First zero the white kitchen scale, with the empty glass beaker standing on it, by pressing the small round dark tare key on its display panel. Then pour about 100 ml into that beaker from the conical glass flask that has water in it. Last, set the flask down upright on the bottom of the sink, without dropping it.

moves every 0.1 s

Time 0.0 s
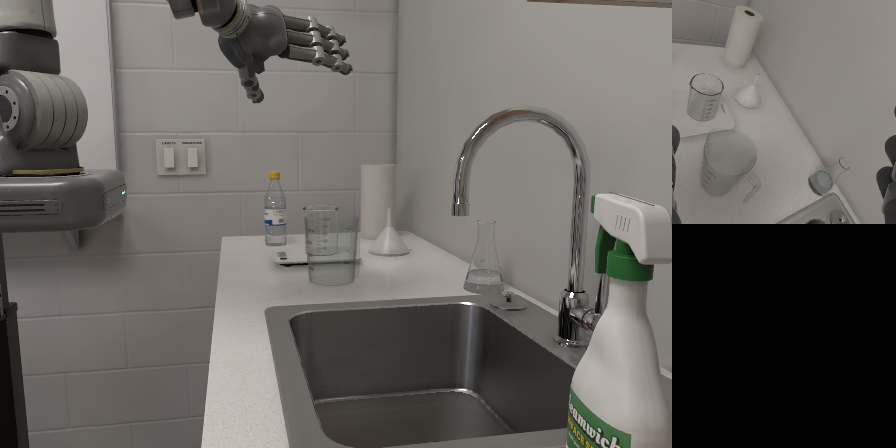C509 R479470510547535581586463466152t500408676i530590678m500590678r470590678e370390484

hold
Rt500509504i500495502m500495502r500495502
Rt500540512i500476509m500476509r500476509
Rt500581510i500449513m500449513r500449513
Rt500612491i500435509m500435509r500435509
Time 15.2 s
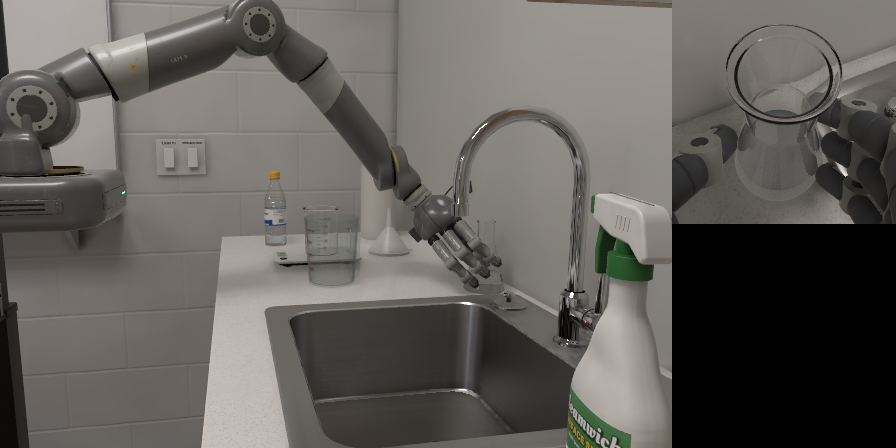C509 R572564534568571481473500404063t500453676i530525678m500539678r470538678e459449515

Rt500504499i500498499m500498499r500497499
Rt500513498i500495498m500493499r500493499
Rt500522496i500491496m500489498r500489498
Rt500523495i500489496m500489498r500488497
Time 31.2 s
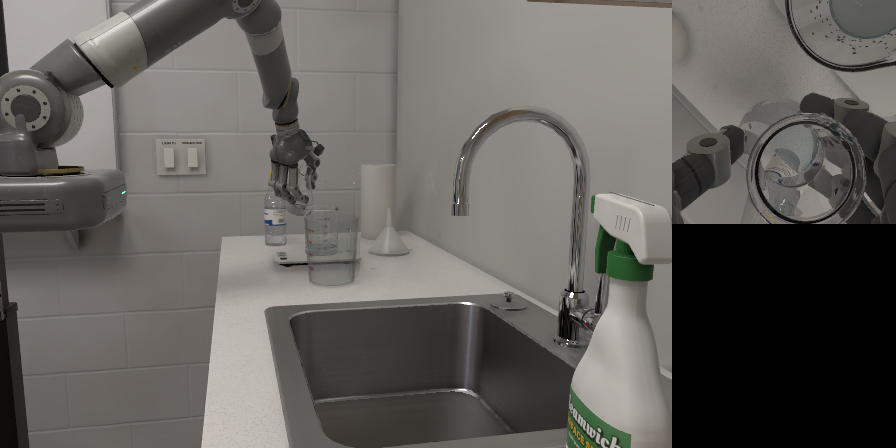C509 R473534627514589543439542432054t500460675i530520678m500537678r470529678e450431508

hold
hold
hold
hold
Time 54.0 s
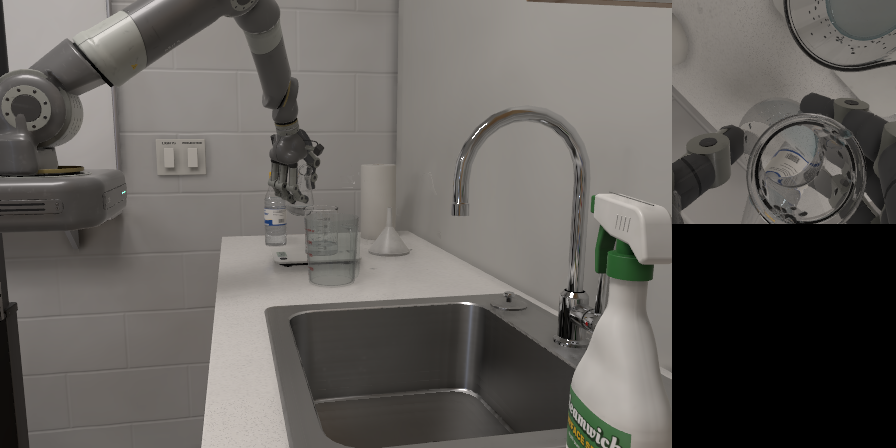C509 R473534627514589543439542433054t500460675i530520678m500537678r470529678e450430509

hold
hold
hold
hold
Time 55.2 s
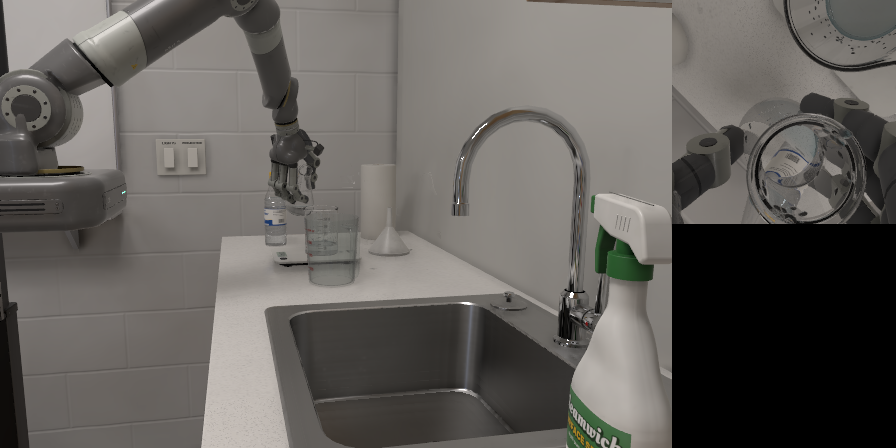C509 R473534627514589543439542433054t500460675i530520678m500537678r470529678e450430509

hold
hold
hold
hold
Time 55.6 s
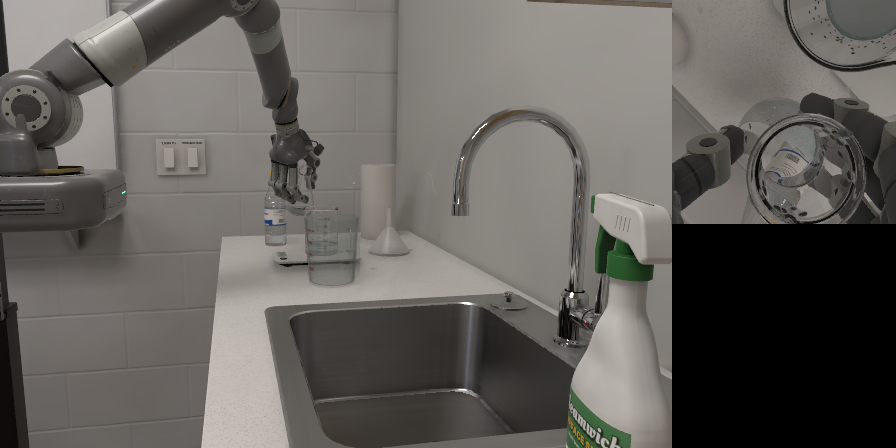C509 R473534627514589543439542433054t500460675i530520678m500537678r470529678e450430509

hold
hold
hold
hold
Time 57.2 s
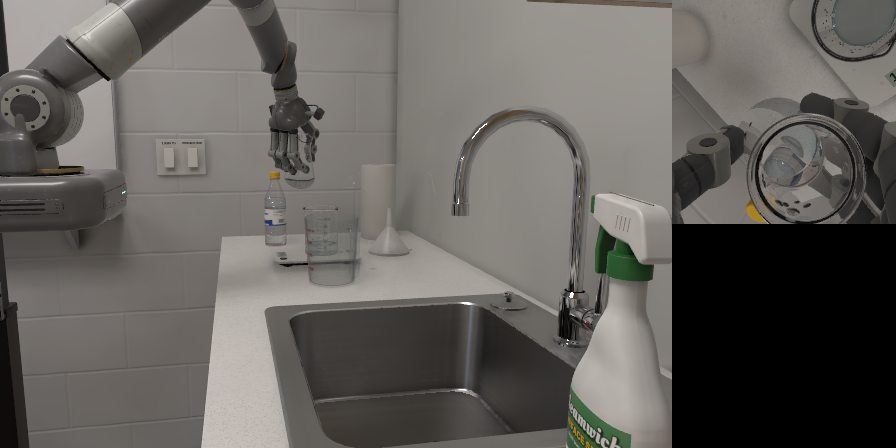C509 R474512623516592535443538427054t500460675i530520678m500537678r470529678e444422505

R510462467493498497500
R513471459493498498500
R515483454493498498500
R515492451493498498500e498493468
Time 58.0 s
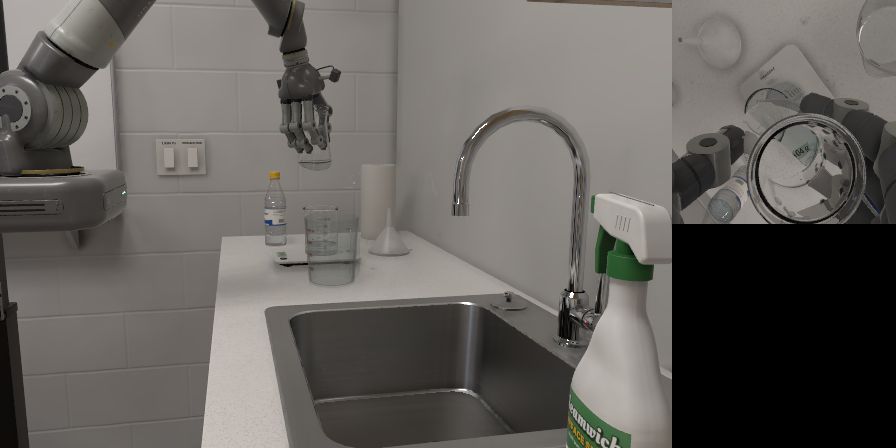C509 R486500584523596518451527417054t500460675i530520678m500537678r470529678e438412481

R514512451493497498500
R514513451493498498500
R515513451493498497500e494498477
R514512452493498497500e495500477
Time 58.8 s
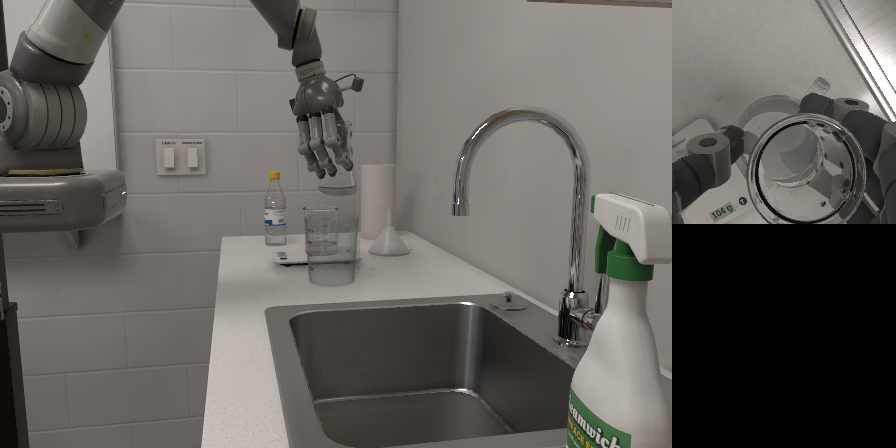C509 R499512541530595500459513410054t500460675i530520678m500537678r470529678e431410461

R514512452493498498500e494501481
R514512452494498497500e495503480
R514513452494498497500e494503482
R514514452493498497500e492499489
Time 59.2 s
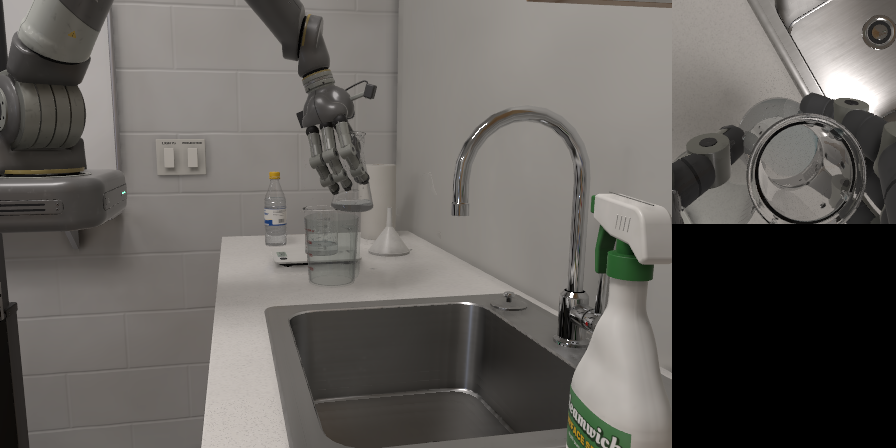C509 R505518519534594492463506407054t500460675i530520678m500537678r470529678e428411452

R514515453493498497500
R513517454493498498500
R513520454493498498500
R513524456494498497500e504509486
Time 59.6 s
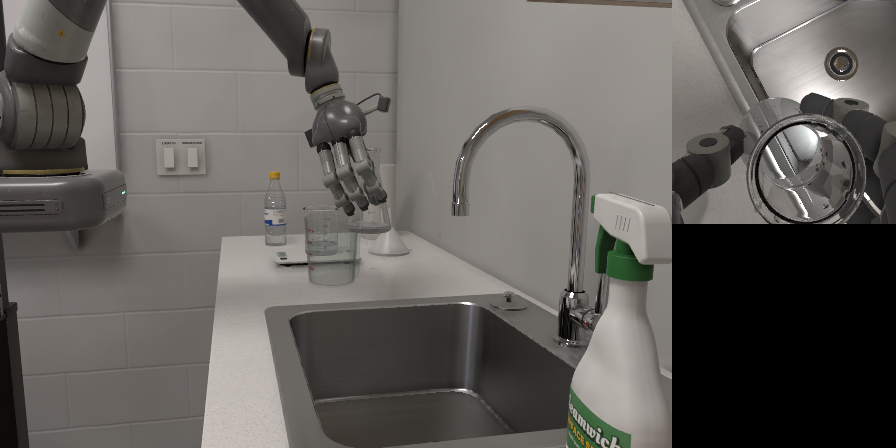C509 R512526498537591484466497406054t500460675i530520678m500537678r470529678e427412447

R512529460495499497500e508514483
R511532462497499498500
R510537466
R509541469e515525481
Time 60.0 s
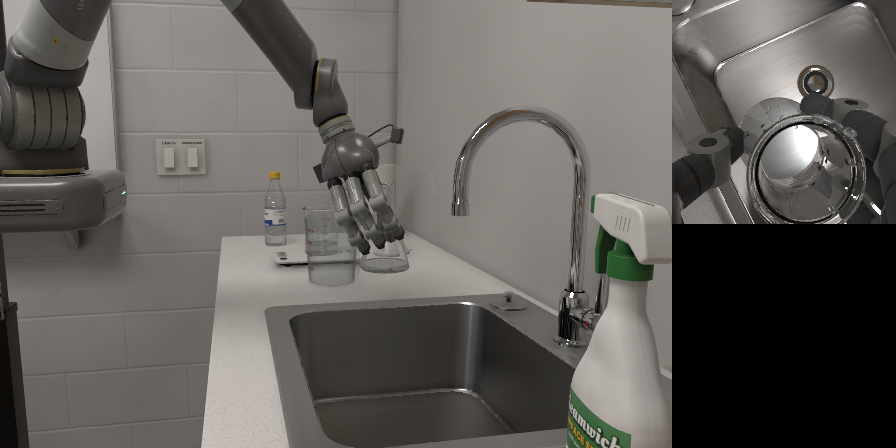C509 R517540481540590480468494405054t500460675i530520678m500537678r470529678e431420439

R507544475e518529482
R506546479e519531484
R505548484e520534487
R503550489e521537490
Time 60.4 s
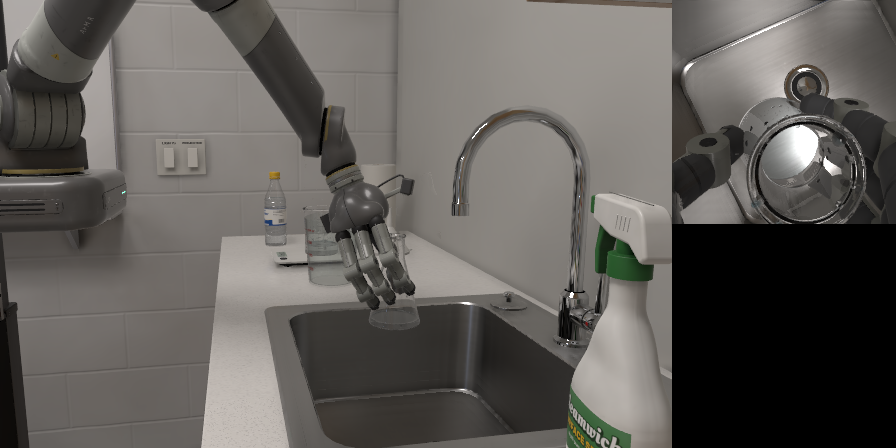C509 R520561471540590480468494406054t500460675i530520678m500537678r470529678e440434432

R502552493e522539492
R501552496e521540494
R500549499e519540495
R500544501e517538498
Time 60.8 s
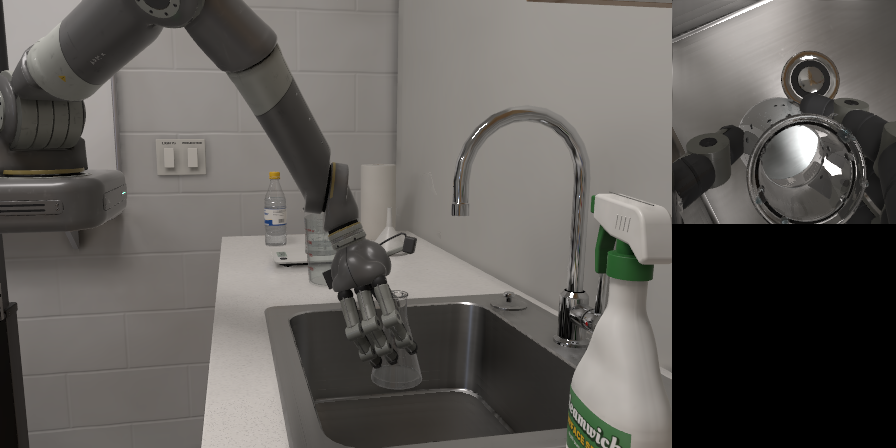C509 R520584468540590480468494406054t500460675i530520678m500537678r470529678e448451428

R500538501e513533499
R499533501e510529499
R499524501e507523499
R500516501
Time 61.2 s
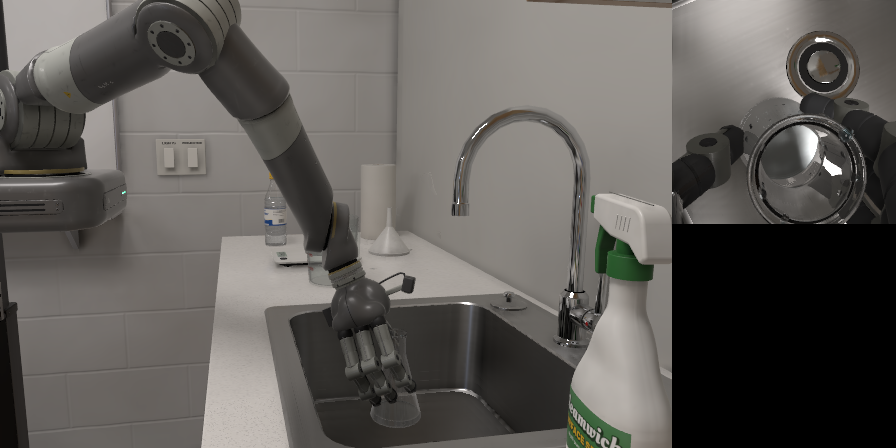C509 R520598468540589480468494406054t500460675i530520678m500537678r470529678e453464428

R500508500
hold
hold
hold
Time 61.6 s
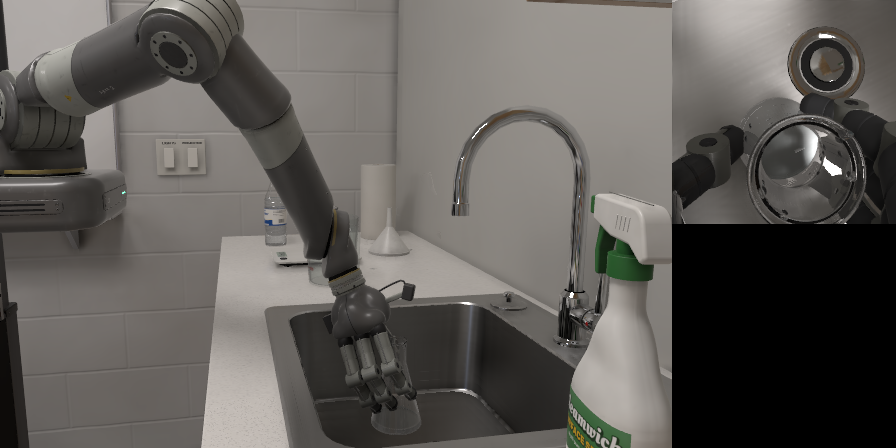C509 R521601468540589480468494406054t500460675i530520678m500537678r470529678e454466428

hold
hold
R499500500
hold
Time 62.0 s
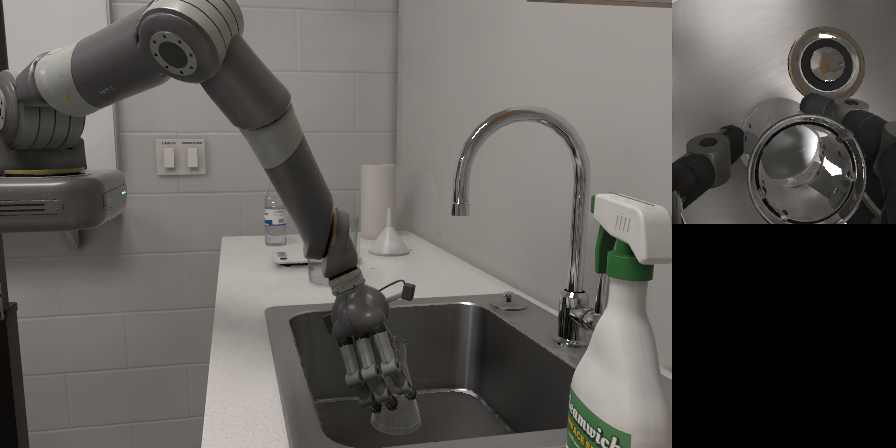C509 R520601468540589480468494406054t500460675i530520678m500537678r470529678e454466428

hold
hold
hold
hold
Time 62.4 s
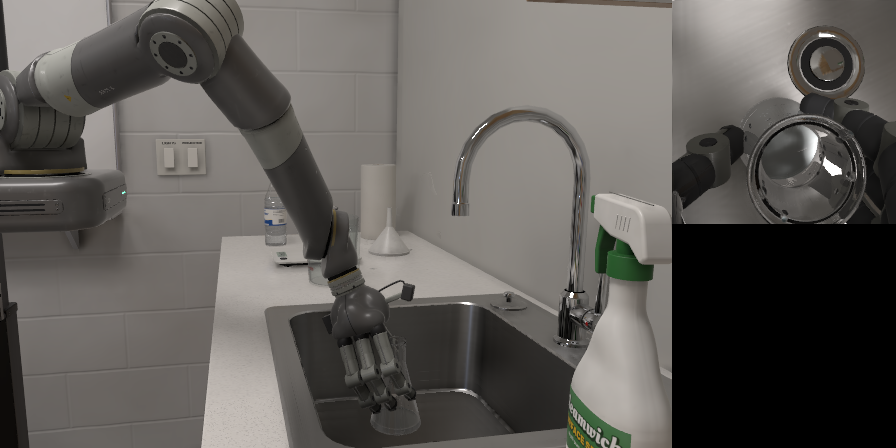C509 R520601468540589480468494406054t500460675i530520678m500537678r470529678e454466428

hold
hold
hold
hold
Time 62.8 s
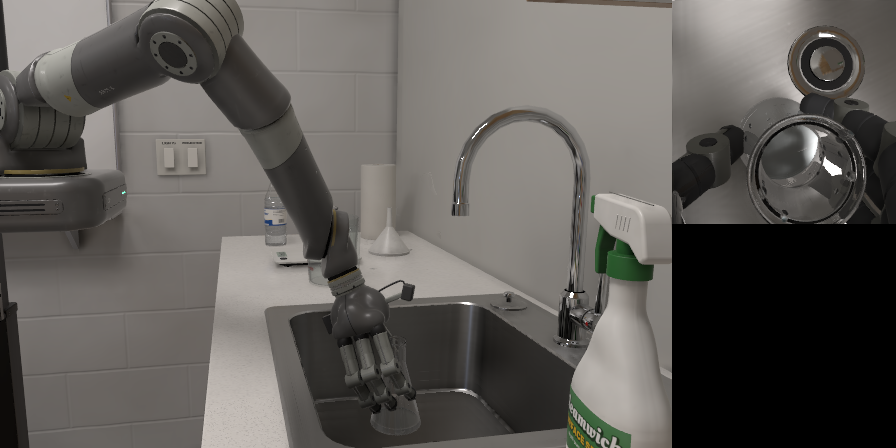C509 R520601468540589480468494406054t500460675i530520678m500537678r470529678e454466428

hold
hold
hold
hold
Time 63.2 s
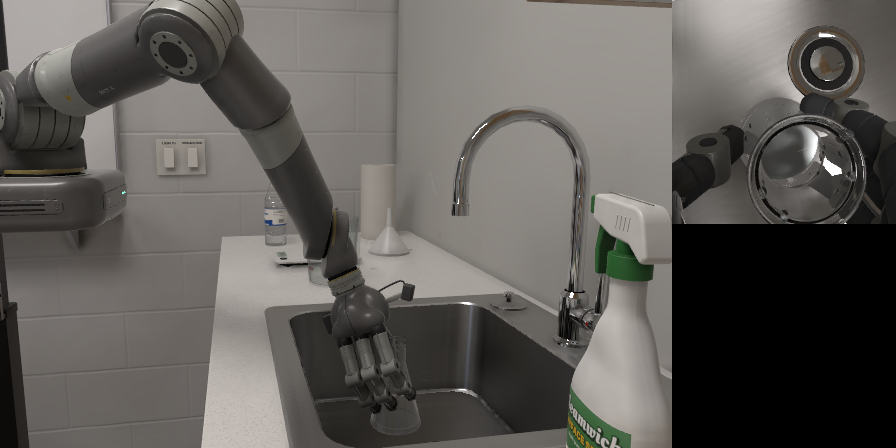C509 R520601468540589480468494406054t500460675i530520678m500537678r470529678e454466428

hold
hold
hold
hold
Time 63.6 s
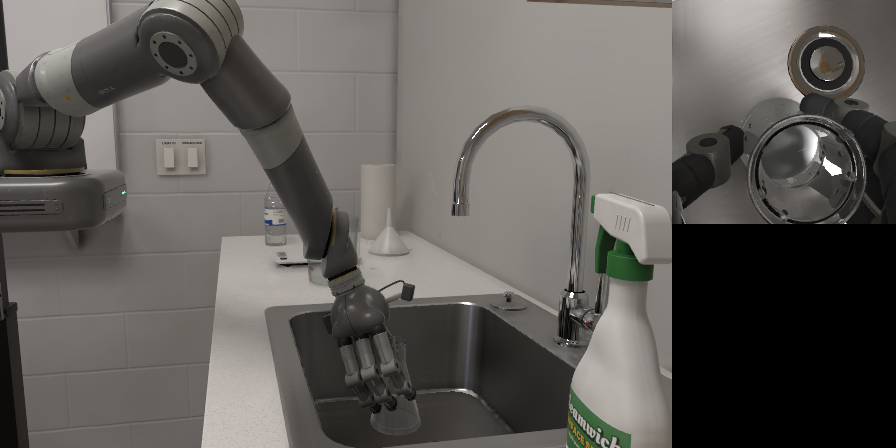C509 R520601468540589480468494406054t500460675i530520678m500537678r470529678e454466428

hold
hold
hold
hold
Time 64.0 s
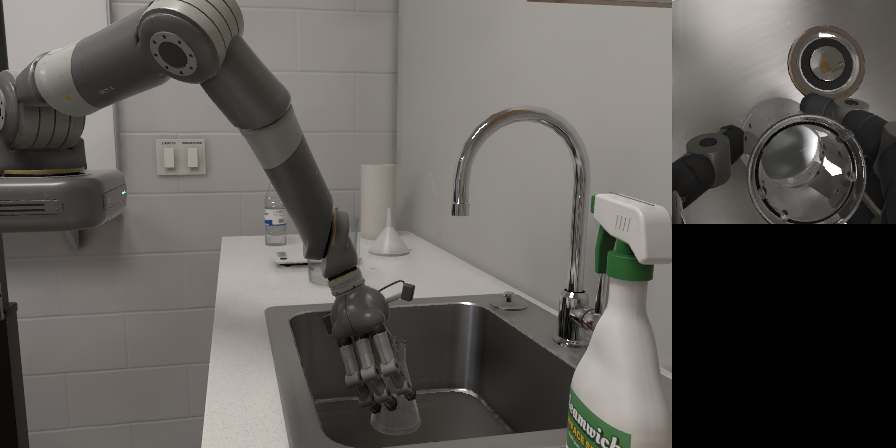C509 R520601468540589480468494406054t500460675i530520678m500537678r470529678e454466428

hold
hold
hold
hold
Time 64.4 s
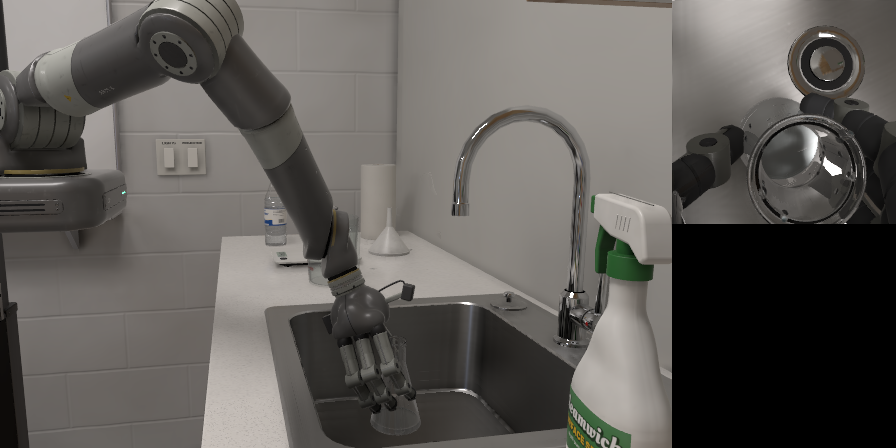C509 R520601468540589480468494406054t500460675i530520678m500537678r470529678e454466428

hold
hold
hold
R500500500
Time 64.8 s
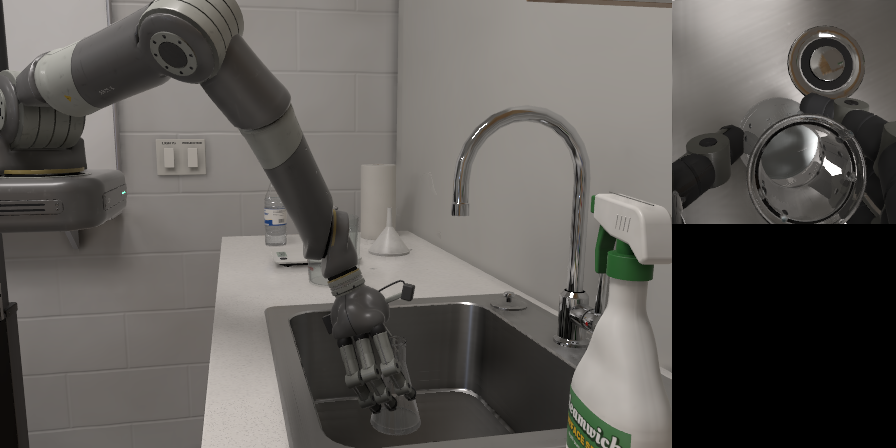C509 R520601468540589480468494406054t500460675i530520678m500537678r470529678e454466428

R500502500
R500505500
R500505500
R500505501
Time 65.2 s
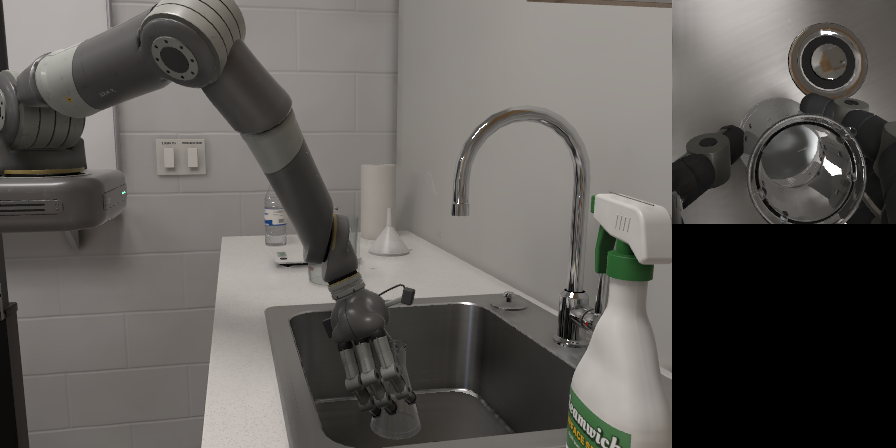C509 R520603468540590480468494406054t500460675i530520678m500537678r470529678e454467428

R500505501
R500505500
R500505500
R500505500
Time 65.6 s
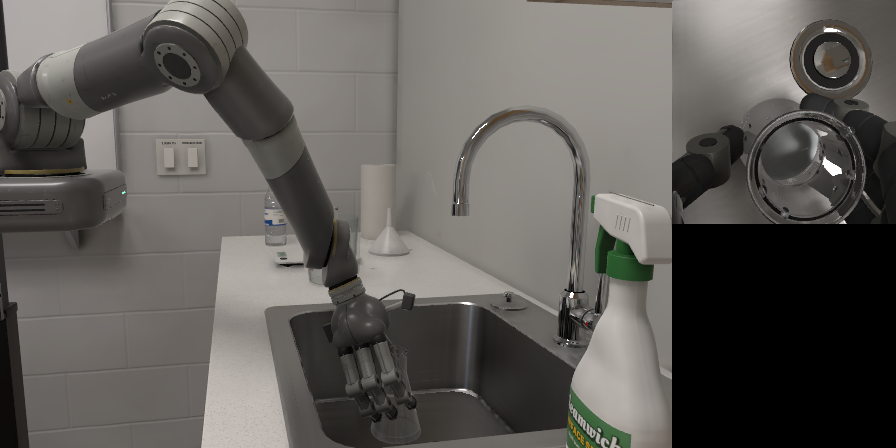C509 R521605468540589480468494406054t500460675i530520678m500537678r470529678e455469428

R500499500
R499499500
hold
hold
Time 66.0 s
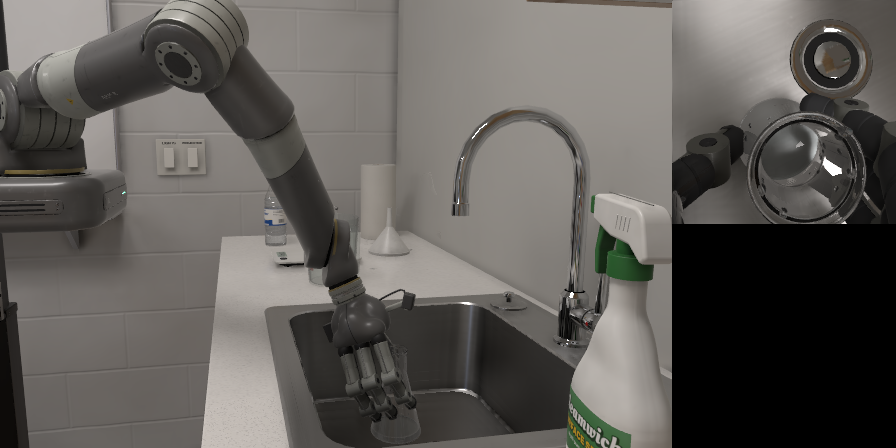C509 R520605468540590480468494406054t500460675i530520678m500537678r470529678e455469428

hold
hold
hold
hold
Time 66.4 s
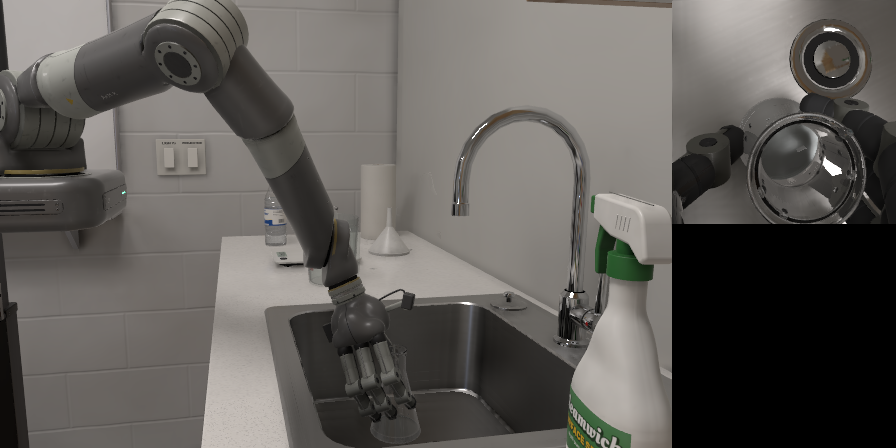C509 R520605468540589480468494406054t500460675i530520678m500537678r470529678e455469428

hold
hold
hold
hold
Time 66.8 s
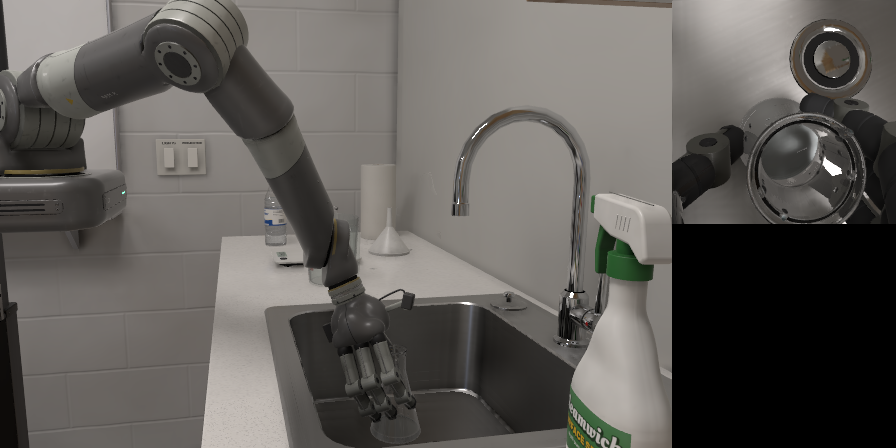C509 R520605468540589480468494406054t500460675i530520678m500537678r470529678e455469428

hold
hold
Rt500517496i500490497m500488498r500493498
Rt500506499i500497499m500496499r500498499
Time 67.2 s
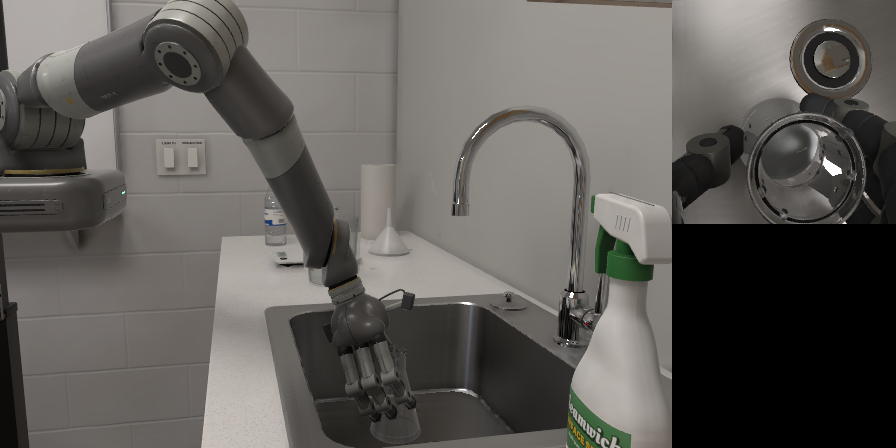C509 R520605468540589480468494406054t500460675i530520678m500537679r470529678e455469428

Rt500499500i500501500m500501500r500501500
Rt500498500i500502500m500502500r500502500
Rt500497500i500503500m500503500r500504500
Rt500496500i500504500m500504500r500505500
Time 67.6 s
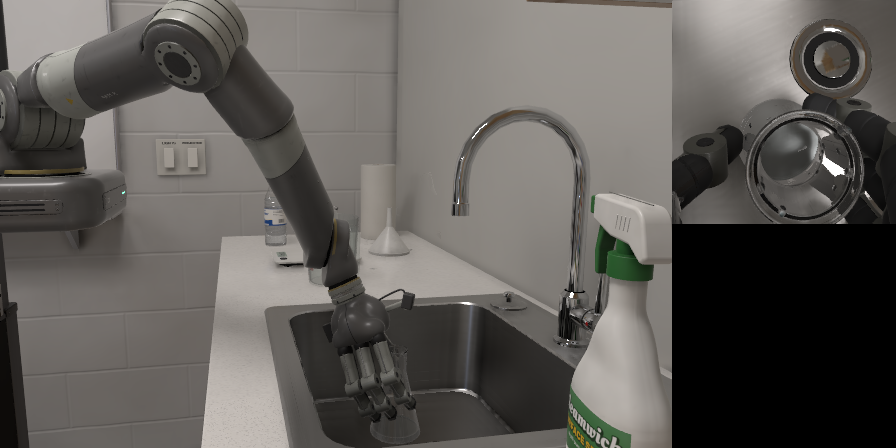C509 R520604468540589480468494406059t500457676i530522678m500539679r470531677e455469428

Rt500487500i500522499m500511499r500517500
Rt500481500i500531500m500518499r500523500
Rt500482500i500526500m500517499r500522500
Rt500490500i500519500m500510500
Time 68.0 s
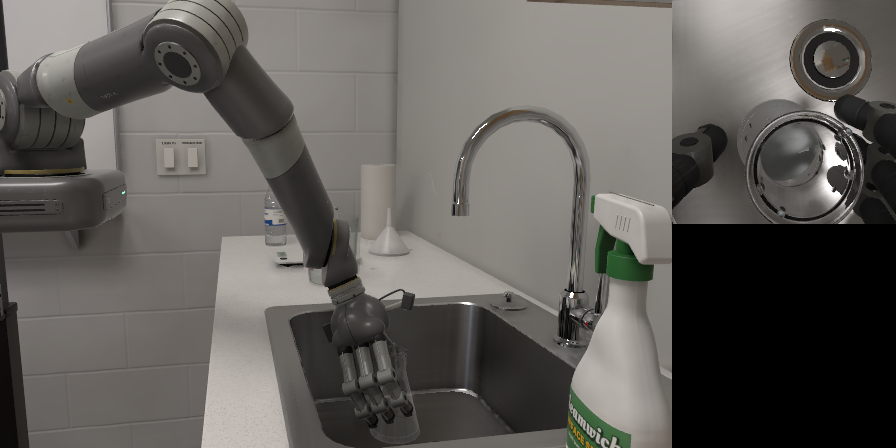C509 R520604468540589480468494406090t500442676i530549678m500555678r470553678e455469428

Rt500498500r500506500
hold
Rt500501500
hold
